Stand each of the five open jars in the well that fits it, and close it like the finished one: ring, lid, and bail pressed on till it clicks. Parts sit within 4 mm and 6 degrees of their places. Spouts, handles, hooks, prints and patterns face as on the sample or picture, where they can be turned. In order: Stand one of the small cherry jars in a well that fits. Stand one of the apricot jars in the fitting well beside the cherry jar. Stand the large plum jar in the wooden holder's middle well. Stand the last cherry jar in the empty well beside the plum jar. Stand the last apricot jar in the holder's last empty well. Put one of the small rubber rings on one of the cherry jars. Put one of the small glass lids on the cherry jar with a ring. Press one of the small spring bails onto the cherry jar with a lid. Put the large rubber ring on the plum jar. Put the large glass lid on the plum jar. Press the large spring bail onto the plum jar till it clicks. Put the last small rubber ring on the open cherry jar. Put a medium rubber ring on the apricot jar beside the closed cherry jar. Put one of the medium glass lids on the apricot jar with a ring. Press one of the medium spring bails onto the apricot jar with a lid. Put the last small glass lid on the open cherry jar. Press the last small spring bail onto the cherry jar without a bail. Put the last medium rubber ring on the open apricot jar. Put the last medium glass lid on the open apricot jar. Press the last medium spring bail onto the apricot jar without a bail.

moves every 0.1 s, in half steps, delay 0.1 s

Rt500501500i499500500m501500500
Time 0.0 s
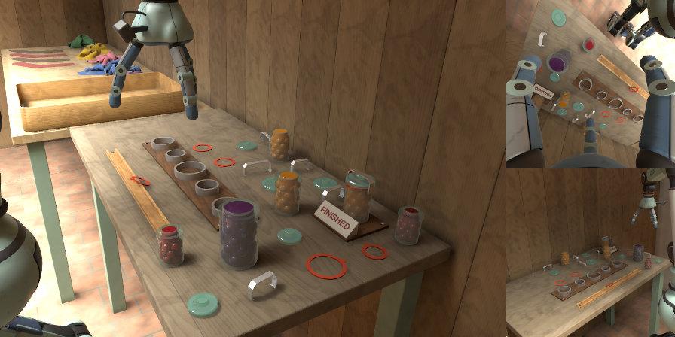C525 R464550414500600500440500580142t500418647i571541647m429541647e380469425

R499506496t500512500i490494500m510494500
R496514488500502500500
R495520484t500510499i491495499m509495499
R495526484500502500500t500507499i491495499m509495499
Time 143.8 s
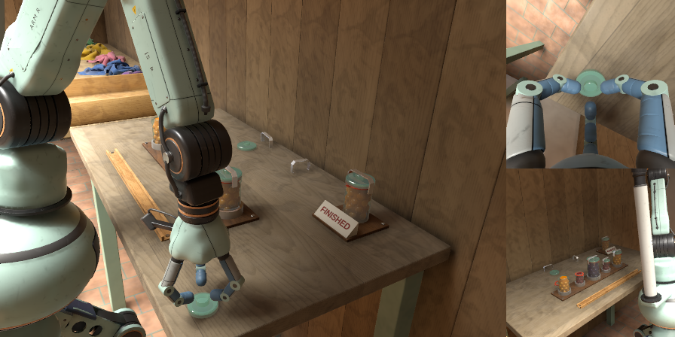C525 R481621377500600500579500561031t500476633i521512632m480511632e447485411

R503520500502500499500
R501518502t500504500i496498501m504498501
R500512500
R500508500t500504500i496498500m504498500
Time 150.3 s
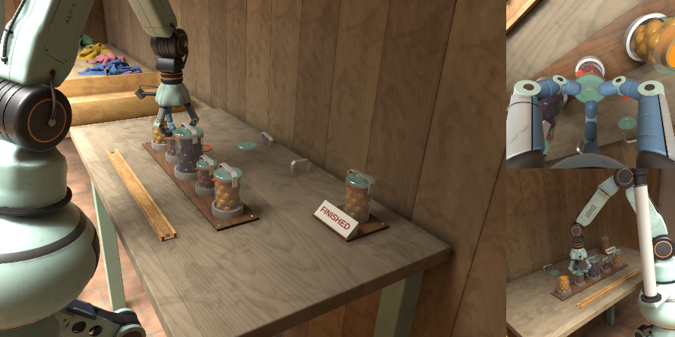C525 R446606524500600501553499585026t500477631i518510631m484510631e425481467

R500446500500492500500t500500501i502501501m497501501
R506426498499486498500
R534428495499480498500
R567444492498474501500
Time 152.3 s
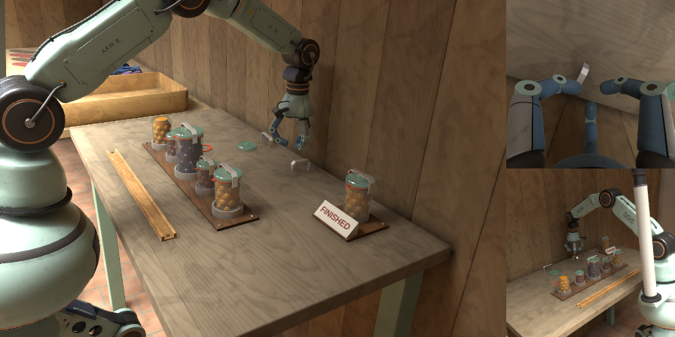C525 R531611513499600500461500592030t500476632i520512632m480511632e464512471

R500524500
hold
hold
hold
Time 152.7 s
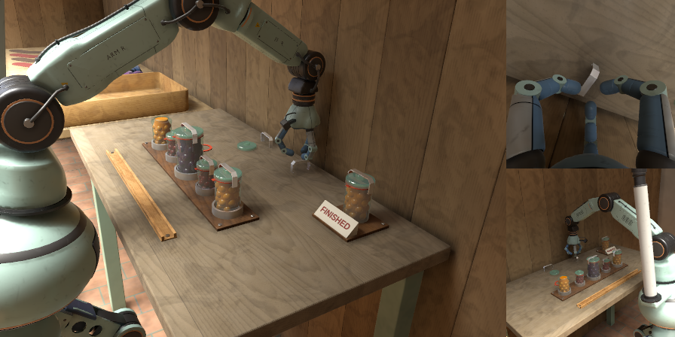C525 R533617513500600500458500591030t500476632i520512632m480511632e467516471

R501506502
R503510500
R503512500
R500512500
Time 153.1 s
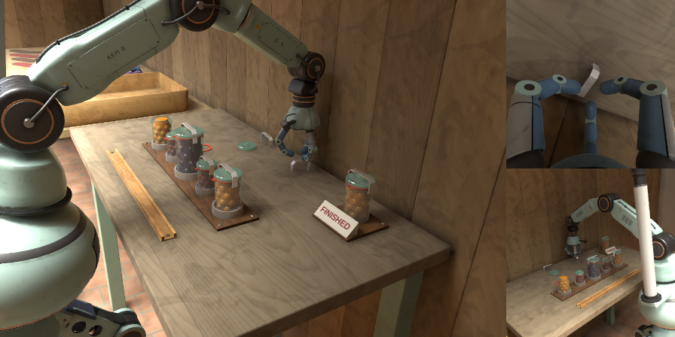C525 R533618513500600500458500591030t500476632i520512632m480511632e467517472

R500510500
R500506500t500505500i496498500m504498500
R500504500
Rt500505500i496498500m504498500
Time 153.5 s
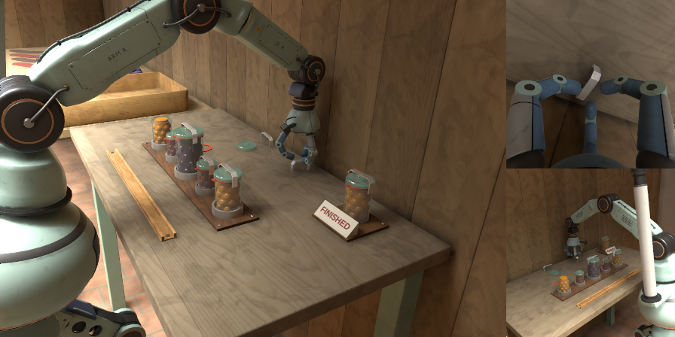C525 R534620513500600500458500591029t500477632i519511632m481511632e467518472

R500502500t500504500i496497500m504498500
Ri496497500m504498500
Rt500503500i496497500m504497500
Rt500498500i496498500m504497500
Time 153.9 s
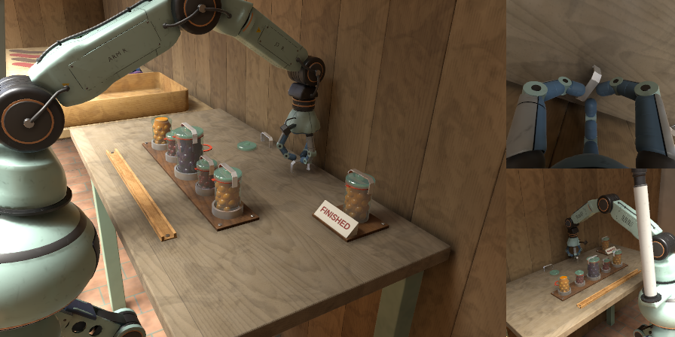C525 R534620513500600500458500591017t500483632i514508633m486509632e468518472

Ri496498500m504497500
Rt500498500i495497500m499500500
Ri496497500
Ri495497500
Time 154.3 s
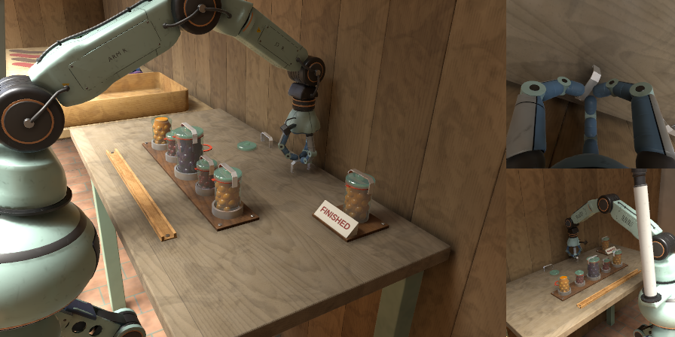C525 R534620513500600500458500591012t500482632i510506633m490506633e468518472

Ri495497499
Rt500502500i499499499m501499500
R500498500t500504499i497498497m505498498
R498486501502502499500t500505498i497498496m505497497
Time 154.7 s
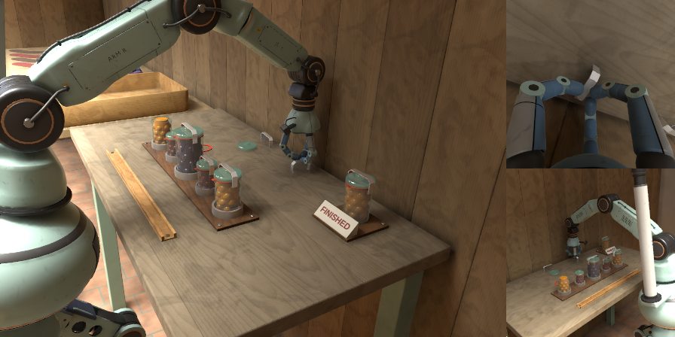C525 R534620513500600500458500591011t500481633i506504633m487507633e467518472

R493470500502504499500t500505498i496497497m505497497
R465456504501516502500
R438450507501530502500
R416454511500540500500
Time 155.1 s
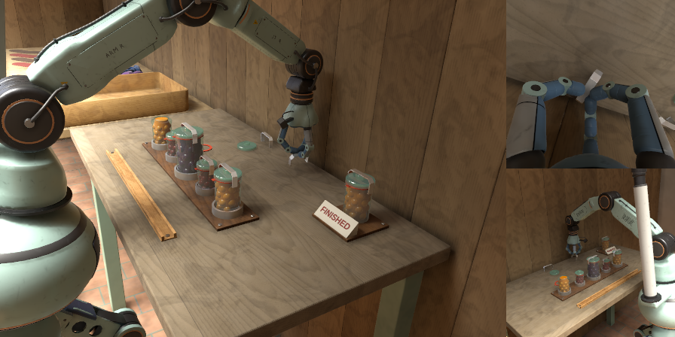C525 R530614513500600501463499593007t500483633i505505632m491505631e464512471

R405460514498544501500
R401466515498548501500
R400472513500550503500
R398474514501554502500
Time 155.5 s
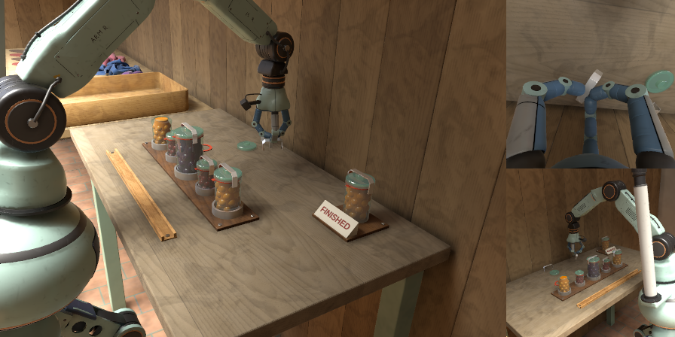C525 R511605516501600500495500600007t500483633i505505632m491505631e452498469

R400474513501556502500
R398474514500556503500
R398474514500554503500
R398476514498554501500
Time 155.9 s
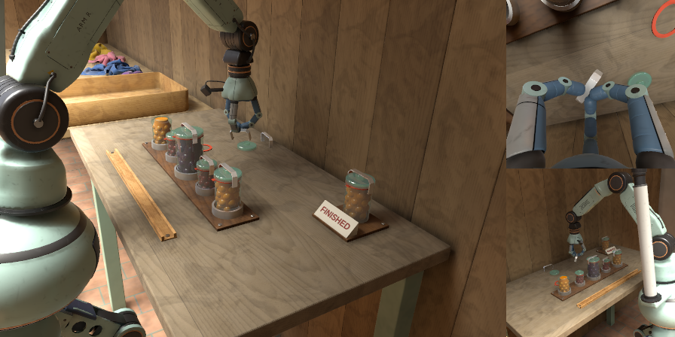C525 R486599519500600500540499592007t500483633i505505632m491505631e436485465

R397476513500554500500
R398478514501552502500
R397480513501550502500
R402486513500544503500
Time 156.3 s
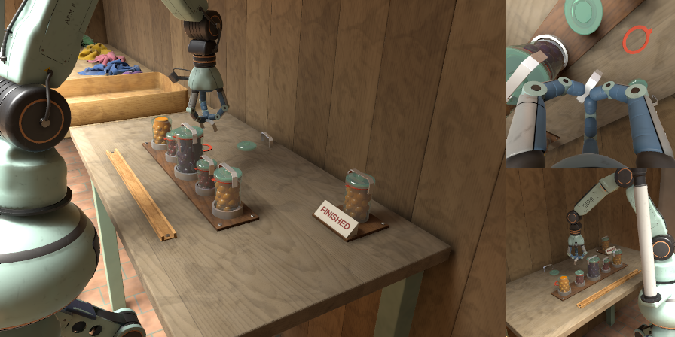C525 R466594522501600500569499572007t500483633i505505632m491505631e428480462

R407496513500538503500
R439512509500524503500
R471524504501512502500
R492518503501506502500
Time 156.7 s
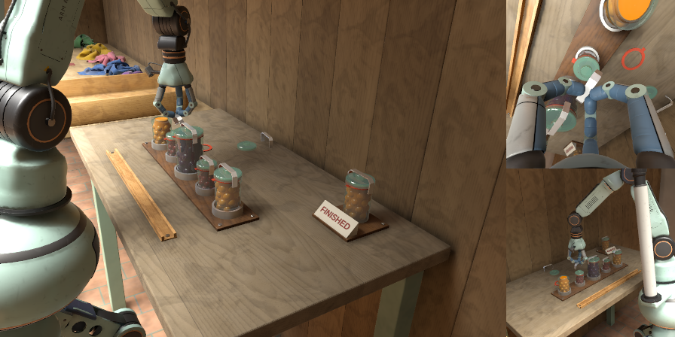C525 R448594524501600500586500551007t500483633i505505632m491505631e422477461

R498508501
hold
hold
R502504499500498500500
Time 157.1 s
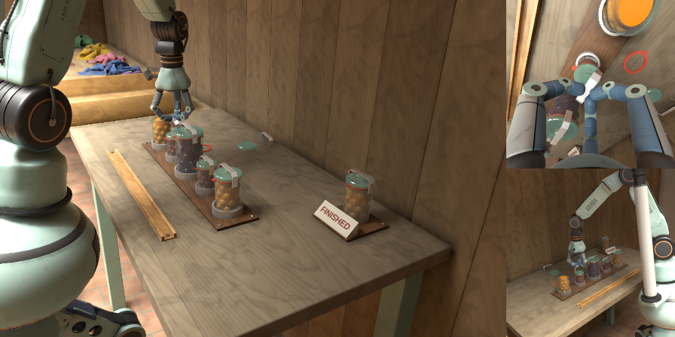C525 R447596525500600500587500549007t500483633i505505632m491505631e422478462

R499510498500496500500
R499516498
R500520500
R501520502
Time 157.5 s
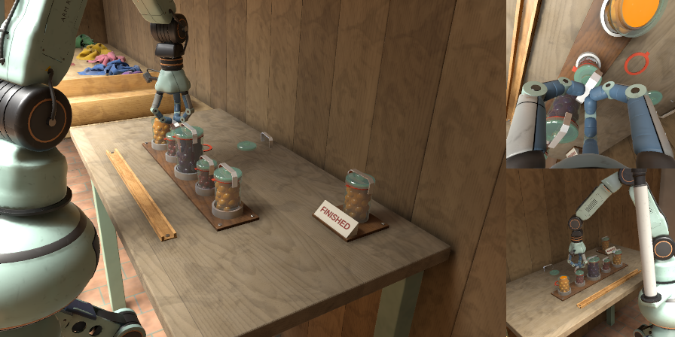C525 R446598524500600500586500550007t500483633i505505632m491505631e423478463

R500518500
R500514500
R500514500
R500514500
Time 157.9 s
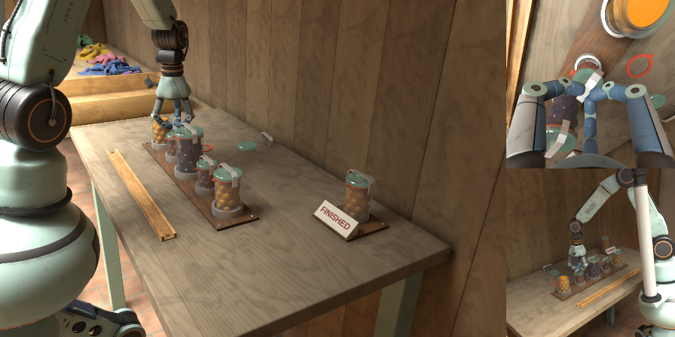C525 R447602524500600500586500550007t500483633i505504631m491505631e424479465

R500514500
R500512500
R500516500
R500518500
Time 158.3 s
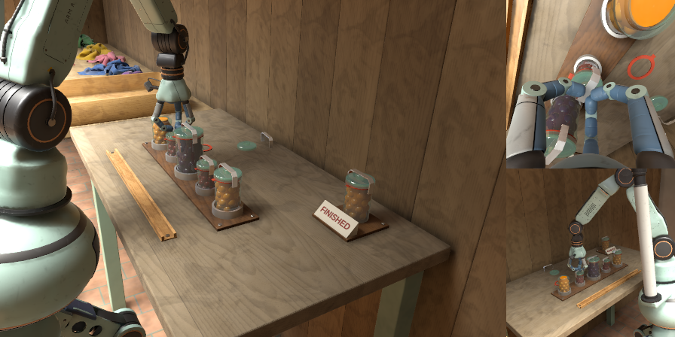C525 R447604525500600500586500550008t500483631i504506632m491506632e424480466

R500520500
R500520500
hold
hold
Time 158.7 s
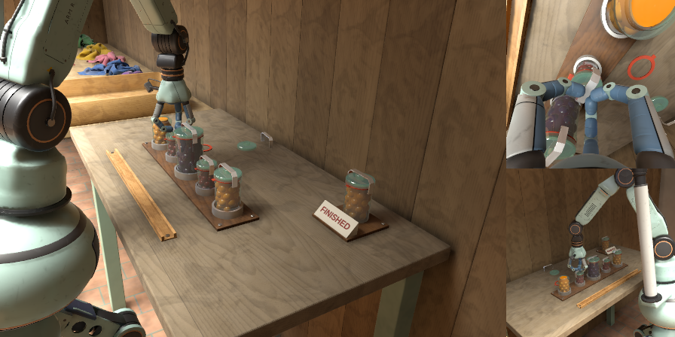C525 R447604525500600501586500550008t500483630i504506631m491506630e425480467

hold
hold
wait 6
R500512500
R500508500t500502501i501497500m500499500
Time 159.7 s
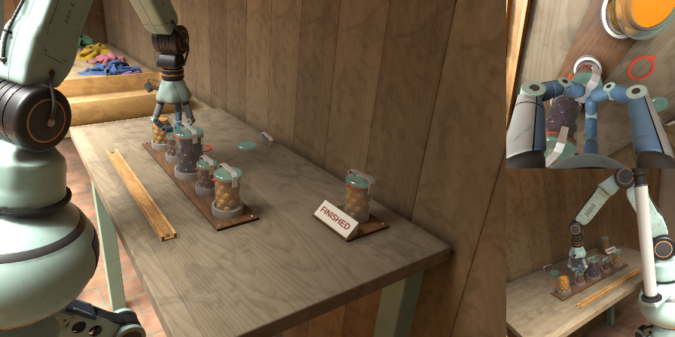C525 R446604525500600501586500550008t500483630i504506631m491506631e425480466

R500506500t500498501i508502501m494502501
R500504500t500494502i515505502m489505502
R500502500t500493502i516506502m488505502
R500500500t500493503i515506502m488506502
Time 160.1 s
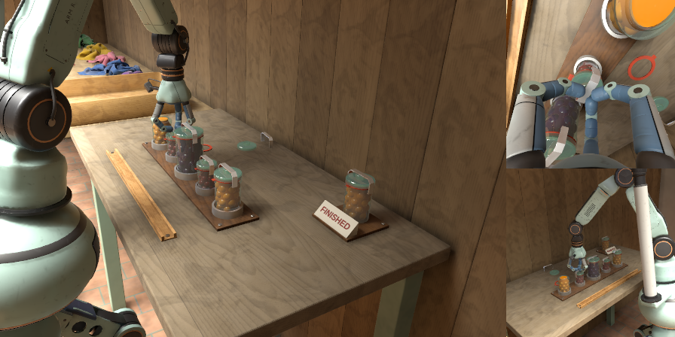C525 R447604525500600500586500550017t500481631i512508632m486508631e424480466

R499498498t500494503i506503501m495503501
R499498498t500495503i502500500m499501500
R500492500
R501482502t500505500i495497500m504498500
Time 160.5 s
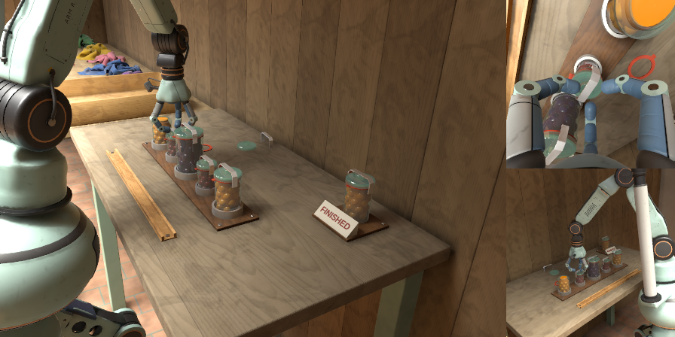C525 R446604524500600500586500550034t500475633i521512633m479512633e424480466

R505474506t500507499m504497500
R513472518t500503499i499500500m501500500
R530488540500504500500t500503498i497499498m503498498
R547512562500506500500t500499500i499500500m501500500
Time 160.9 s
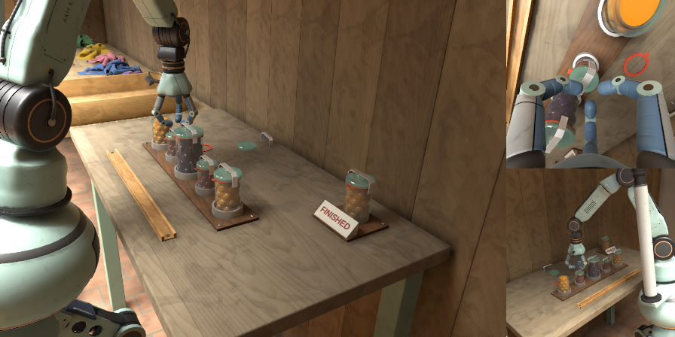C525 R448599526500600500586500551025t500480633i517510633m482510633e424479465

R554530575500506500500t500501499i496498499m503498499
R553540573500506500500t500502499i495497498m504498498
R552548569500506500500m504497498
R549554565502506499500t500501501i502501501m499500501
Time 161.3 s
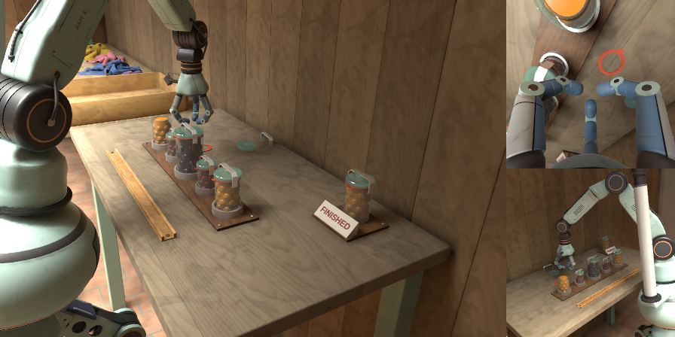C525 R458604541500600500589501547020t500480632i515509632m484509631e430489477

R542562556502506499500
R533568543502506499500t500499501
R517556522m499501501
R506540508
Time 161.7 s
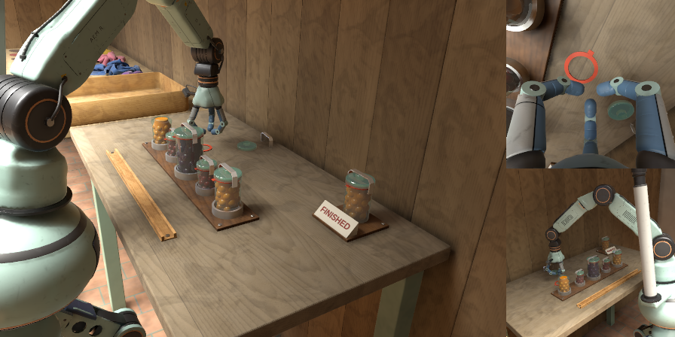C525 R468619553499600499591501542021t500481633i516509632m484509632e438505491

R501520502
R500508500
hold
hold
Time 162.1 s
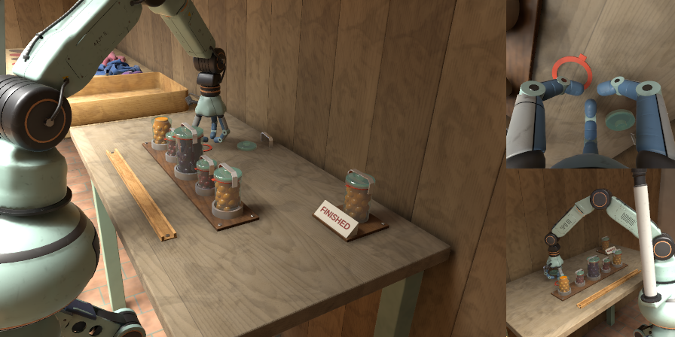C525 R468623554500600500591500542022t500481633i516510632m484509632e439506492

R499508498
R499516498
R499520498
R500518500
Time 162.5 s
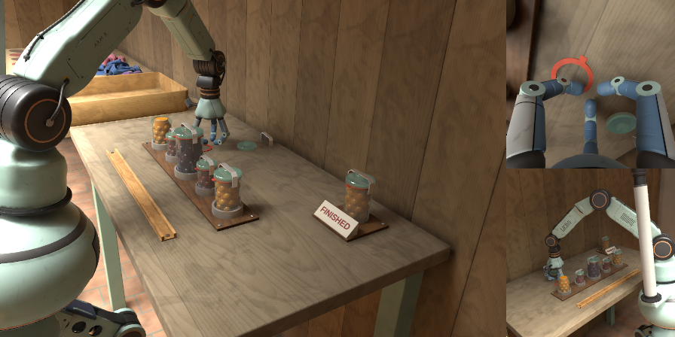C525 R468625553500600500591500542022t500481633i516510632m484509632e439507492

R500514500
R500510500t500505500i496497500m504498500
hold
R500502500t500505500i496497500m504497500
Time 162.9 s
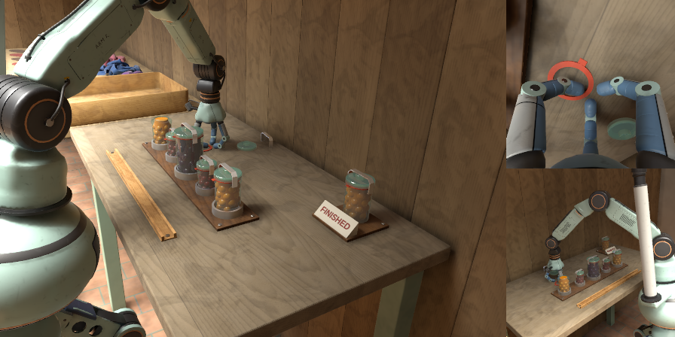C525 R468628553500600500591500542018t500483633i515508633m485509633e439508493

R500502500t500504500i496498500m504497500
Rt500504500i496498500m504497500
Rt500504500i496498500m504498500
Rt500502500i496498500m502499500
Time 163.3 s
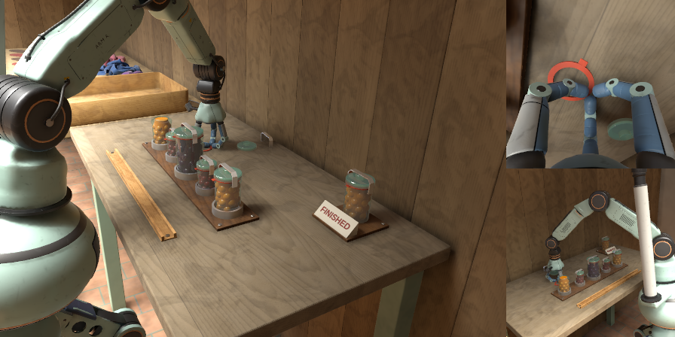C525 R468628553500600500591500542008t500488633i510506633m490506633e439509493

Rt500501499i498499498m502499498
Rt500503497i496497496m505497496
R500500500
R500486500500496500500t500504498i496497497
R500466500500488500500m503496498
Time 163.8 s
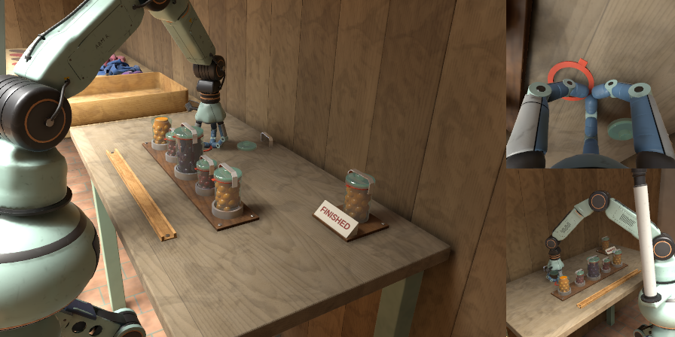C525 R468627553500600500591500543006t500488633i509506632m492506632e439508493

R494442499500470500500
R487422500500450500500
R477416500500436500500i499497498m502496498
R468420501500430500500
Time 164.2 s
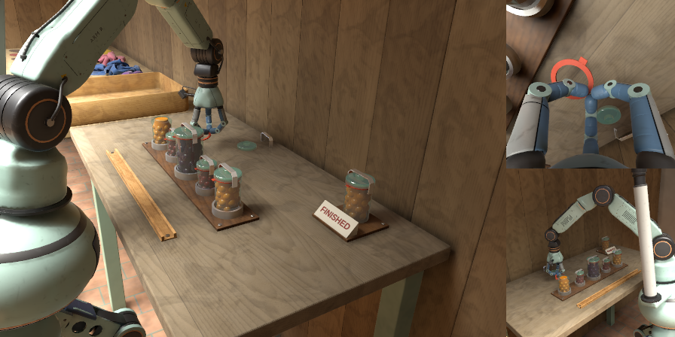C525 R466612553500600501571500570005t500488633i508505632m492505632e435500487

R454426502500426500500
R444440502500428500500
R434452502500428500500
R427464503497428500500t500505496i499497500m501496499
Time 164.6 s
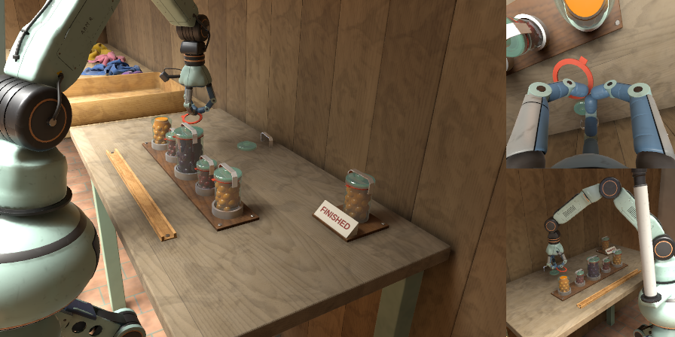C525 R456599554500600501530499596005t500488634i508505631m492505632e430493483

R422472503497428500500
R415478504500426500500
R411486502500430500500
R416498501498438501500
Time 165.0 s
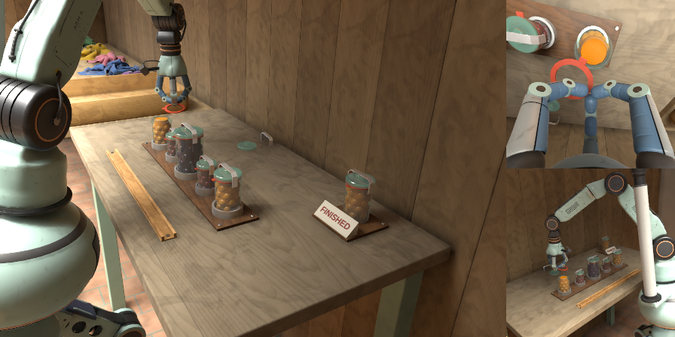C525 R438593554500600501476499597005t500487634i508505632m492505632e422488480

R442514503498458501500
R474526502501480502500
R493520500501492502500
R499508498t500506495i500497499m500496498
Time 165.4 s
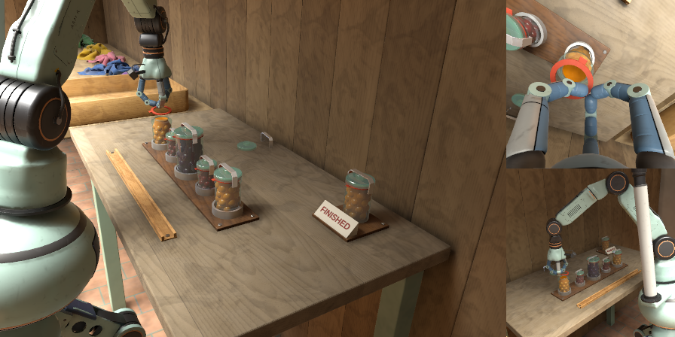C525 R428596555500600501451499587005t500487634i508505632m492505632e418487481

hold
hold
R502508499
R500514497497500500500
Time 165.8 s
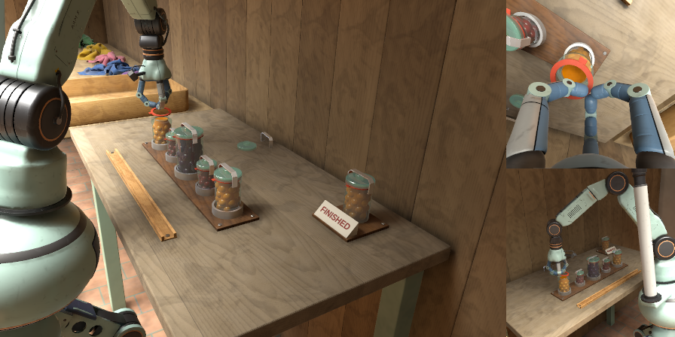C525 R428597555500600501451499587005t500487633i508505632m492505632e418487481

R499516498
R499514498
R500512500
R500510500
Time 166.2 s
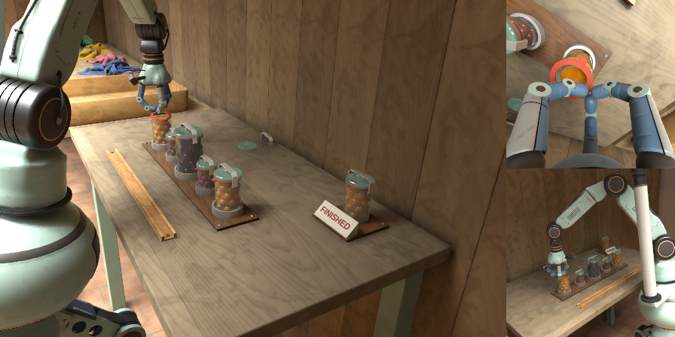C525 R428600554500600500451500587005t500487633i508505632m492505632e419488483

R500506503
R500504503t500505497i500498500m500497500
R498504501t500502499i500499500m500499500
Rt500499500i501501500m499501500
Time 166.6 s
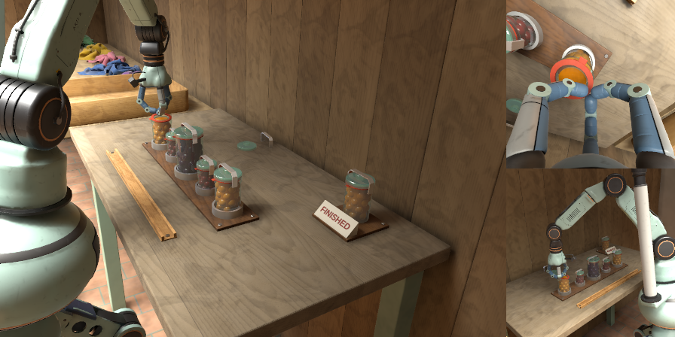C525 R428601555500600500451500587005t500487633i508505632m492505632e419489484

Rt500496500i503502500m497502500
Rt500494500i505503500m495503500
Ri507503500m494503500
Rt500498499
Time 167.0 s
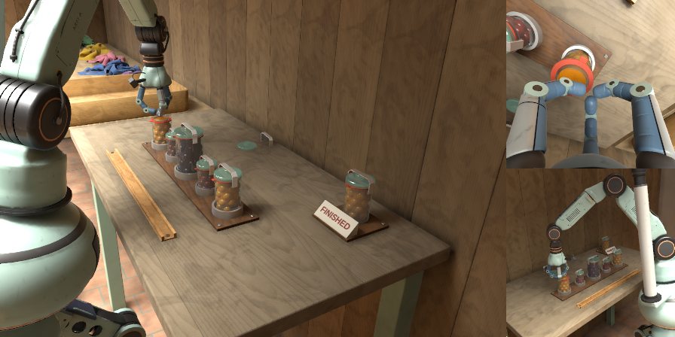C525 R428602554500600500451500587013t500483634i511507632m489507632e419489484

Rm497502500
R500498500t500502500i500500501m500500501
R503486500t500502500
R510474500500506500500t500501500i500500501m500500501
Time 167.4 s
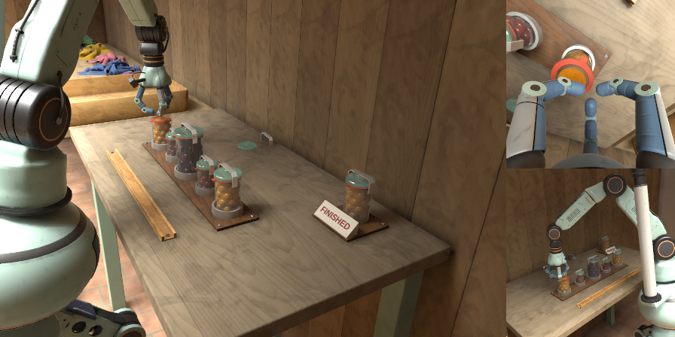C525 R428601554500600500451500587018t500483633i515508632m486509633e419489484

R544478499500522500500m499500500
R580490500500538500500t500498500i502501500m498501500
R600508500500550500500
R607520499500558500500t500497500i502501500m498501500
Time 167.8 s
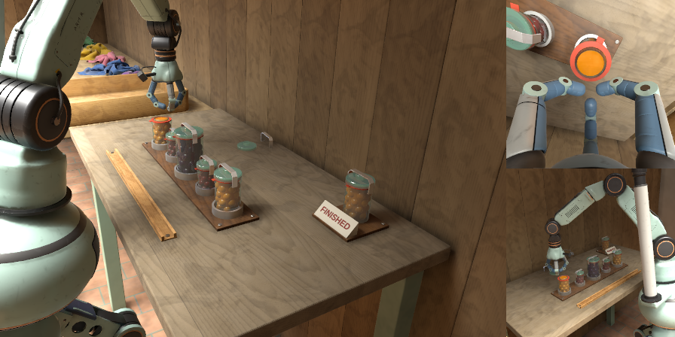C525 R439598554500600500469500595019t500482633i515509633m485509633e422489482

R607526499502564499500
R607528499500566497500t500498500i502501500m498501500
R607532499499566498500
R607534499500566500500t500498500i502502500m497501500
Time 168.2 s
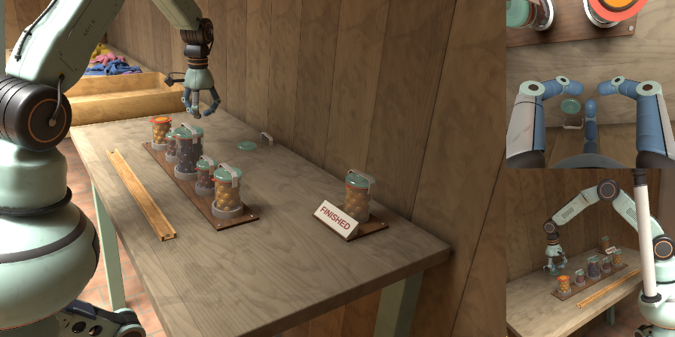C525 R466604554499600499523501597024t500480633i517510633m483510633e434498486

R604534499502564499500i502501500
R602536499500562497500t500497500i502501500m497501500
R599542498500556497500
R588546501502548499500
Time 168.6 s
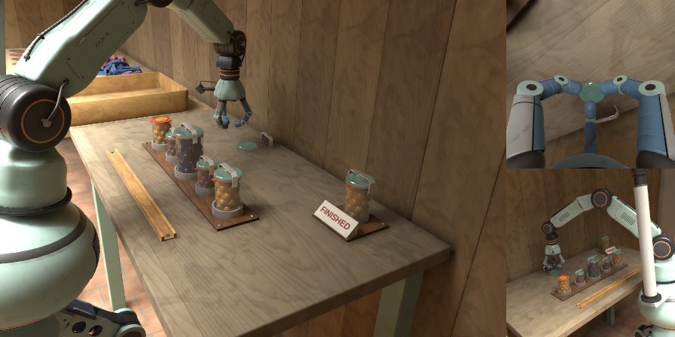C525 R488613554500600499564501577030t500477633i520511633m480511633e446510490

R557544499502532499500
R527538500502516499500
R508522501
hold
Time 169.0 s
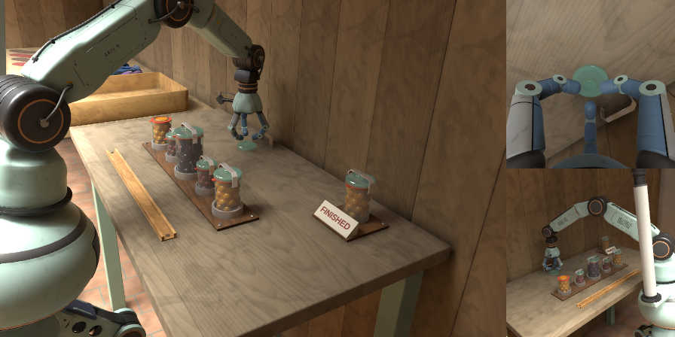C525 R496620554499600500576500565031t500476633i520511633m479511633e450517491

hold
hold
R498508501
R497518500
R499520498
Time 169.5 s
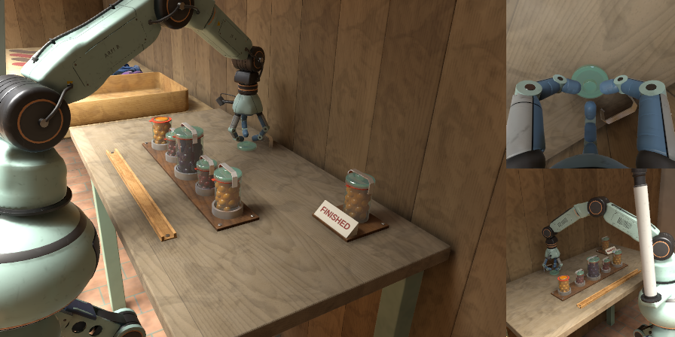C525 R496621554500600500575500566031t500476633i520511633m479511633e451518492

R500518500t500506500i495497500m505498500
R500514500
R500508500t500506500m505498500
R500504500t500504500i495497500m505497500
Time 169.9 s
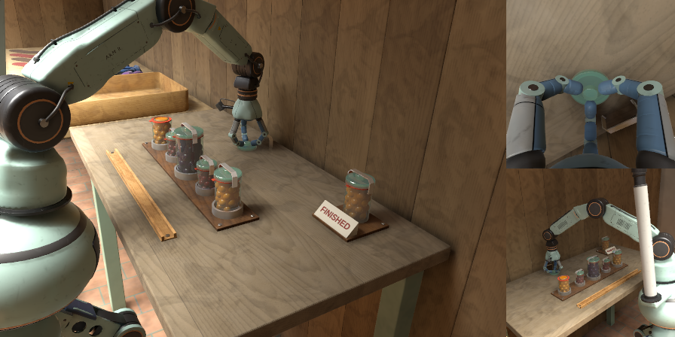C525 R496625554500600500575500566022t500482633i516509633m483510633e451519492

Rt500499500i495497500m505497500
R500506500t500500498i498499498m502499498
R500506500t500503497i495497496m505497496
Rt500507496i492496494m508496494
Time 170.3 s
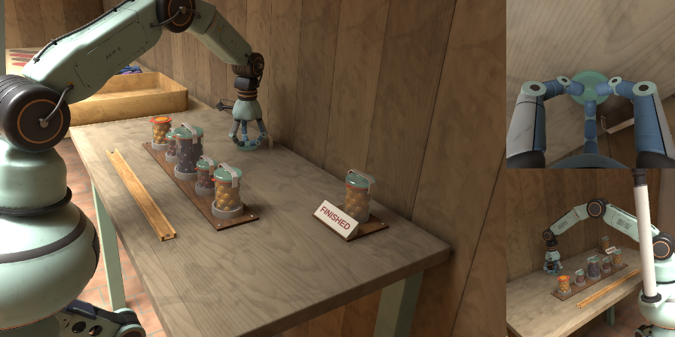C525 R496625554500600501575500566019t500482632i514508633m485508633e451520492

hold
R500500500
R500488500
R496470498m508495495
R475452496
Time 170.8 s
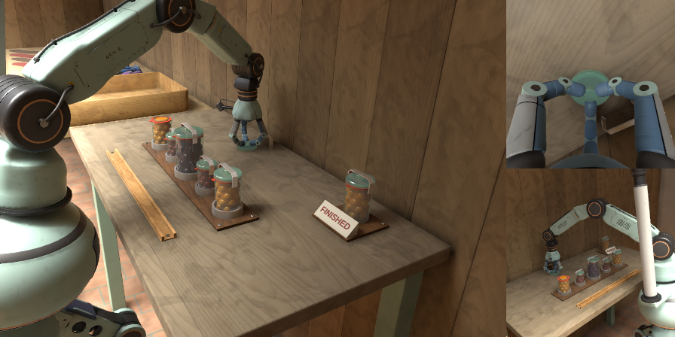C525 R496625554500600500575500566017t500483632i514508632m485508632e451519492

R449442496
R428446494
R415452494
R410458493
